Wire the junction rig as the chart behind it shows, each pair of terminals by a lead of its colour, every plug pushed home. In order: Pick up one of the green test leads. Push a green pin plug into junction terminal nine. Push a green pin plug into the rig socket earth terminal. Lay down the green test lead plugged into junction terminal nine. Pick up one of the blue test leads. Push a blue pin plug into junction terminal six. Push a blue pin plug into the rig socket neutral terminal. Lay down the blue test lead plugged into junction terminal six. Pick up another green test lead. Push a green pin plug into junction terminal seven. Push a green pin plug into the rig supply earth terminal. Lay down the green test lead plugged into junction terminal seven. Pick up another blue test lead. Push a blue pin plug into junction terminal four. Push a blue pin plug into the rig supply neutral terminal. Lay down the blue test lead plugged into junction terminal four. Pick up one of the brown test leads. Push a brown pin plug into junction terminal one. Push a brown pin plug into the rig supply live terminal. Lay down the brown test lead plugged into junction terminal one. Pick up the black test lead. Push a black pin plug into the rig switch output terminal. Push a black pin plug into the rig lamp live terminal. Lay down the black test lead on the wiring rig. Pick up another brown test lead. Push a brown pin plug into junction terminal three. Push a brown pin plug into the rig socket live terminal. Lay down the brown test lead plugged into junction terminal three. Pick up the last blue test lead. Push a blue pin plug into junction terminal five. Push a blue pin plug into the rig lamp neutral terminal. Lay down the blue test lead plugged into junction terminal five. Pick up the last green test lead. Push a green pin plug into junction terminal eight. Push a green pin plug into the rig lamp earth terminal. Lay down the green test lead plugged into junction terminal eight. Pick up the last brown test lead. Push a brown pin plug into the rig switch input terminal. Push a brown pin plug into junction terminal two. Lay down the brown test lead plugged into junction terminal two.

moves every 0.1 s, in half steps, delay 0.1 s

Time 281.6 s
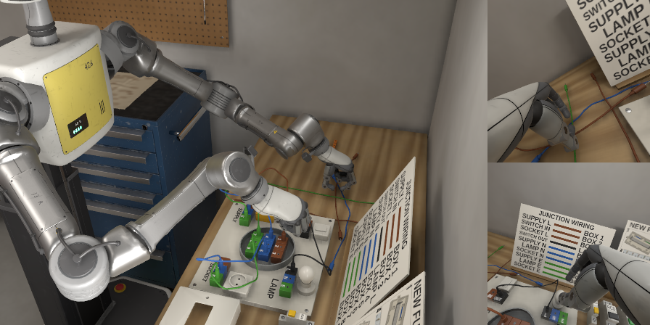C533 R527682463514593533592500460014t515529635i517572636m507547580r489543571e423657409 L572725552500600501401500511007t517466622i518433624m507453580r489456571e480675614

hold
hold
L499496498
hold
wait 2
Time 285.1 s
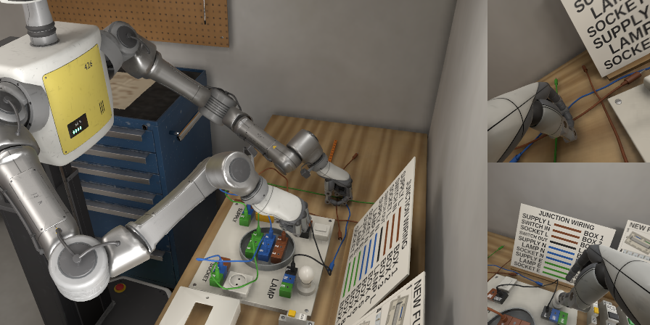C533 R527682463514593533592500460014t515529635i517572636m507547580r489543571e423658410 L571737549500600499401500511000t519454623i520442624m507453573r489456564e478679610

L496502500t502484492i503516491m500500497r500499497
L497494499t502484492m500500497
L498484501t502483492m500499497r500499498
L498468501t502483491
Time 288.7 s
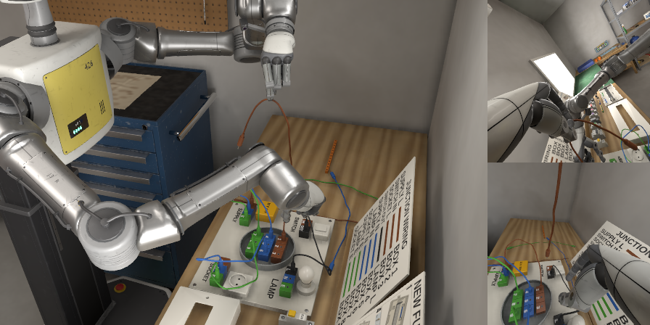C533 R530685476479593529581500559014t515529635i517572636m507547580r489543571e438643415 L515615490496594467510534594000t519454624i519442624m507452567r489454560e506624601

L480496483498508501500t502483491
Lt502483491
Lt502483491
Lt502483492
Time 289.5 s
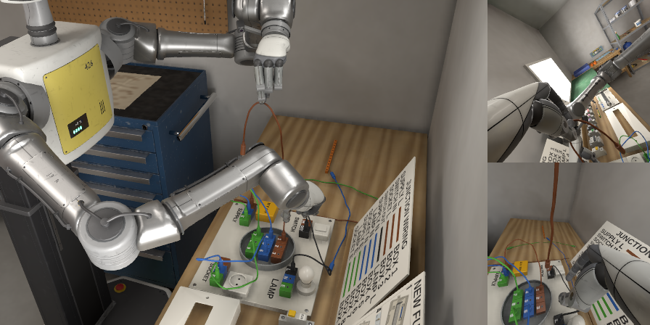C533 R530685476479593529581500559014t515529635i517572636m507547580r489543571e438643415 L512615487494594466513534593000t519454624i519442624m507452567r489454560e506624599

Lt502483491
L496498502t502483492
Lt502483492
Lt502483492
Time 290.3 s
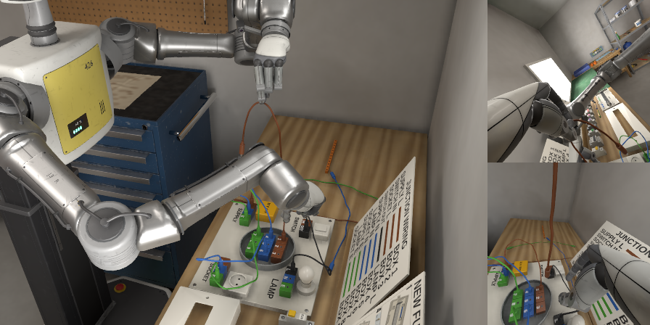C533 R530685476479593529581500559014t515529635i517572636m507547580r489543571e438643415 L512615487494594466513534593000t519454623i519442624m507452567r489454560e506624599

Lt502483492
Lt502483492
Lt502483491
Lt502483491
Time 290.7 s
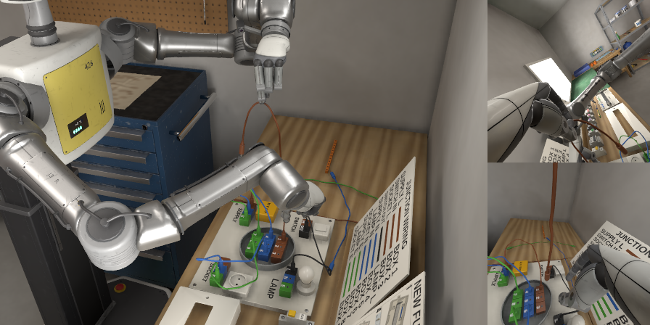C533 R530685476479593529581500559014t515529635i517572636m507547580r489543571e438643415 L512615487494594466513534593000t519454624i519442624m507452567r489454560e506624599

Lt502483491
Lt502483492
Lt502483492
Lt502483492
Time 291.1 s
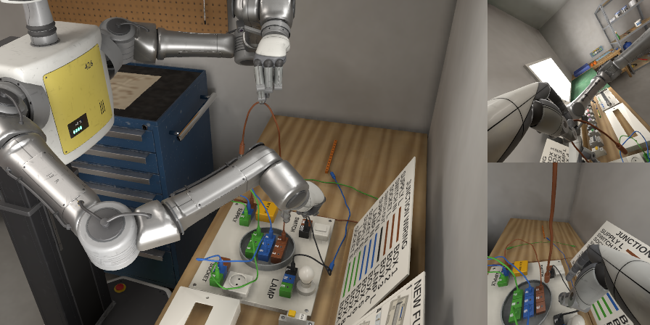C533 R530685476479593529581500559014t515529635i517572636m507547580r489543571e438643415 L512615487494594466513534593000t519454624i519442624m507452567r489454560e506624599

Lt502483491
Lt502483491
Lt502483491
Lt502483492
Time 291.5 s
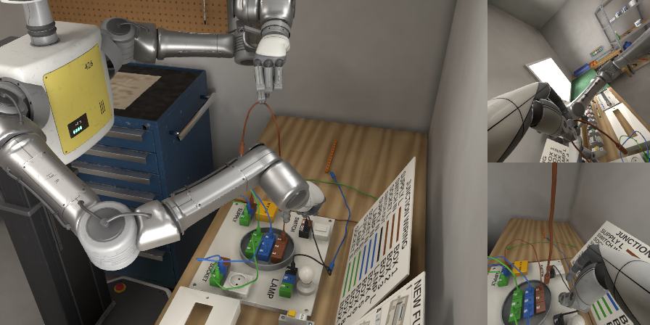C533 R530685476479593529581500559014t515529635i517572636m507547580r489543571e438643415 L512615487494594466513534593000t519454623i519442624m507452567r489454560e506624599

Lt502483492
Lt502483492
Lt502483491
Lt502483491
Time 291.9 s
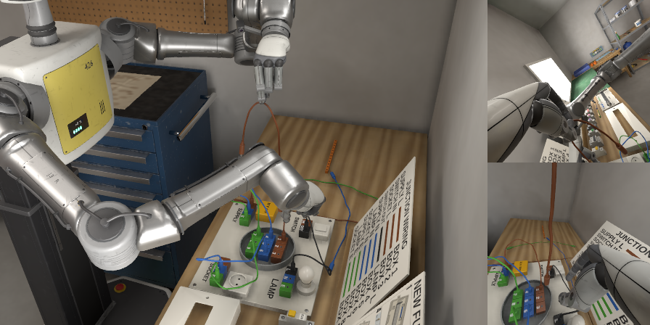C533 R530685476479593529581500559014t515529635i517572636m507547580r489543571e438643415 L512615487494594466513534593000t519454624i519442624m507452567r489454560e506624599

Lt502483491
Lt502483492
R491496504502500499500t500497500i500503500 Lt502483492
R481490512503498497500t499496500i499505500 Lt502483492
R470488521505498496500i500504500 Lt502483491
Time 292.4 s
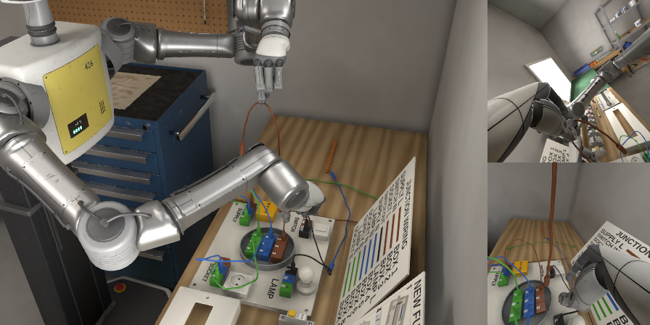C533 R529684476479593530581499559016t515528635i517573636m507548580r489543571e437644414 L512615487494594466513534593000t519454624i519442624m507452567r489454560e506624599

R464488533507500495500i500502500 Lt502483491
R468492531505500496500 Lt502483491
R476496525 Lt502483492
R487498514 Lt502483492
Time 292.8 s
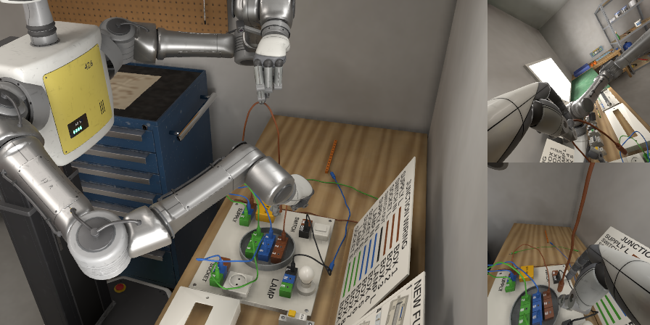C533 R523683482482593532580495560020t514525635i517576636m507548580r489543571e433646412 L512615487494594466513534593000t519454623i519442624m507452567r489454560e506624599

L498500501t502483492
Lt502483491
Lt502483491
Lt502483491
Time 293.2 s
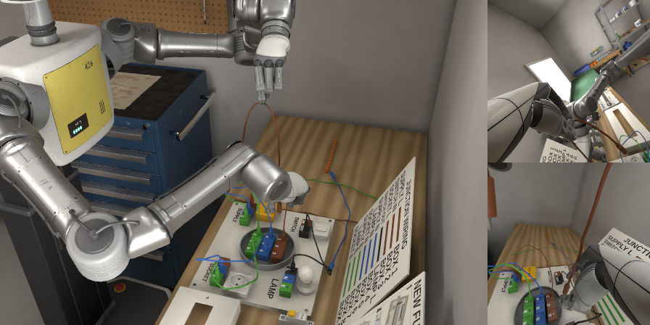C533 R522683483482593532580495560020t514525635i517576636m507548580r489543571e433646412 L512615487494594466513534593000t519454623i519442624m507452567r489454560e506625599

Rt501503500i500498500 Lt502483492
R497500499t501506500i500495500 Lt502483492
R496500495501500497500t501506500i500494500 Lt502483492
R496500495t501506500i500494500 Lt502483491
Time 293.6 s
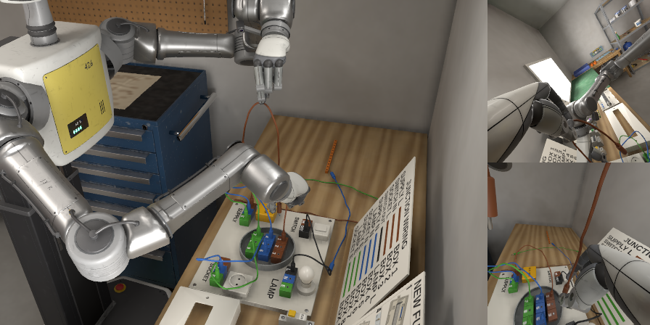C533 R522683483482593533580494560013t515530635i517572636m507548580r489543571e432647412 L512615487494594466513534593000t519454624i519442624m507452567r489454560e506625599

Rt501505500i500494500 Lt502483491
Rt501505500i500494500 Lt502483491
Rt501505500i501494500 Lt502483492
Rt501505500i501494500 Lt502483492
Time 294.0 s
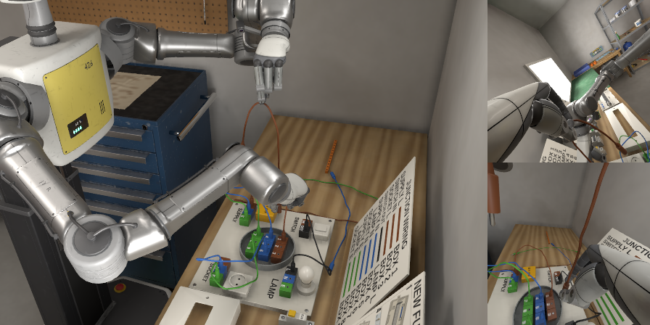C533 R522683482483593533580494560003t516537635i517565636m507548580r489543571e432647411 L512615487495594466513534593000t519454623i519442624m507452567r489454560e506625599

Rt501505500i501494500 Lt502483492
Rt500504498i500494498 Lt502483491
Rt502519493i503481492m500499497r500500498 Lt502483491
Rt504533484i506469483r500500497 Lt502483491
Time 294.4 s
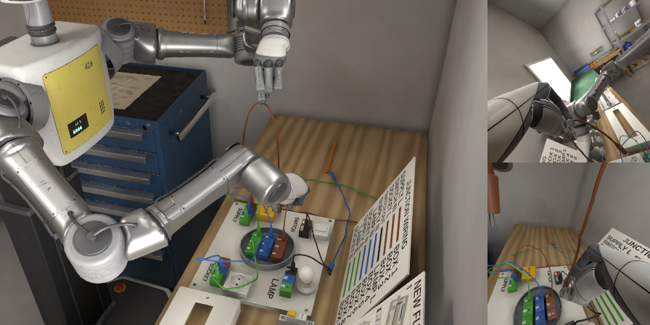C533 R522683482483593533580494560000t517538634i517561636m507547580r489543571e432647411 L512615487494594466513534593000t519454623i519442624m507452567r489454560e506625599

Rt505538481i508465480m500500496r500500497 Lt502483492
Rt504537481m500500497r500500497 Lt502483492
Rt504537481i507465480m500500497r500500497 Lt502483492
Rt505537481m500500497r500500497 Lt502483491
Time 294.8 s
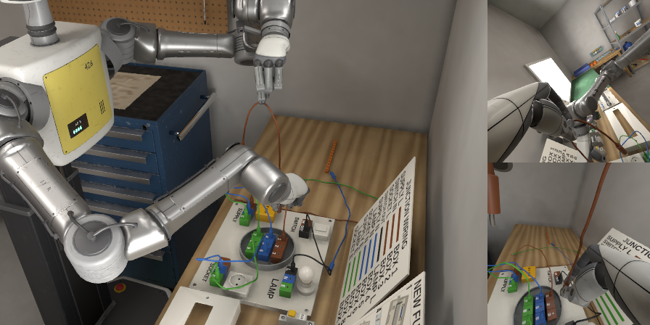C533 R522683483483593533580494560000t517540634i517561635m507547575r489543567e432647411 L512615487494594466513534593000t519454624i519442624m507452567r489454560e506625599

Rt504537481m500500497r500501497 Lt502483491
Rt504537481m500500497r500501497 Lt502483491
R498506501500502500500t504537481m500500497r500501497 L506512504t502483492
R497518503498504501500t505537481m500500497r500501497 L519532509t502483492
